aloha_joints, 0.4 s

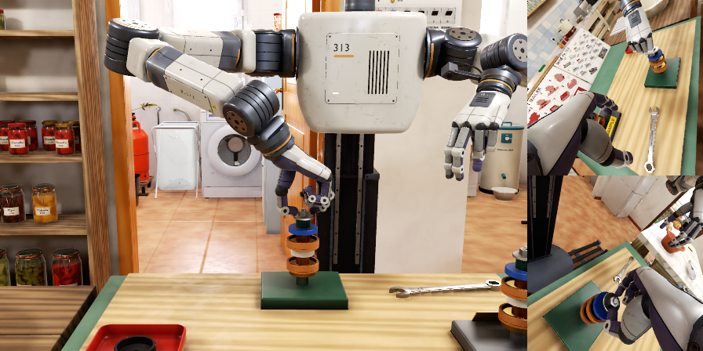R joints 93 48 -111 104 124 -55 -73, 443 -132 159, 0 -1 -100, -38 93 -1, 11, tips 17 28 106, 17 66 108, 6 43 74, -10 41 66, -21 39 60. L joints 57 65 -56 140 65 -70 31, 404 156 244, 0 0 -100, -76 65 0, 77, tips 15 -1 124, 24 -93 126, 6 -93 126, -10 -41 66, -21 -39 59. Torso joints 729. Base. Camera 1378 -158 423, -98 -5 -20, -5 100 0
[0.996, 1.128, -0.981, 2.440, 1.143, -1.222, 0.538, 0.80, 0.015, -0.001, 0.124, 0.024, -0.093, 0.126, 0.006, -0.093, 0.126, -0.010, -0.041, 0.066, -0.021, -0.039, 0.059, 1.629, 0.831, -1.934, 1.820, 2.172, -0.964, -1.268, 0.12, 0.017, 0.028, 0.106, 0.017, 0.066, 0.108, 0.006, 0.043, 0.074, -0.010, 0.041, 0.066, -0.021, 0.039, 0.060, 0.729, 0.000, 0.000, 0.000]

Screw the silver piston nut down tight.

[0.993, 1.128, -0.983, 2.440, 1.139, -1.218, 0.538, 0.80, 0.015, -0.001, 0.124, 0.024, -0.094, 0.126, 0.006, -0.093, 0.126, -0.010, -0.041, 0.067, -0.021, -0.039, 0.059, 1.585, 0.590, -1.877, 1.599, 2.204, -1.459, -1.920, 0.12, 0.018, 0.028, 0.106, 0.018, 0.066, 0.108, 0.006, 0.043, 0.074, -0.010, 0.041, 0.065, -0.021, 0.039, 0.060, 0.730, 0.000, 0.000, 0.000]
